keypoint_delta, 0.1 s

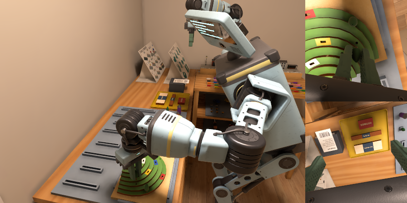R 230 240 1247, 0 100 0, -23 0 -97, 110. L -71 538 502, 0 100 0, -75 0 -66, 15. Base. Camera 635, -1 46 89, 100 2 0

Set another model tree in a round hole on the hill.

R500500500 L500509500503499503496500497 B500500500
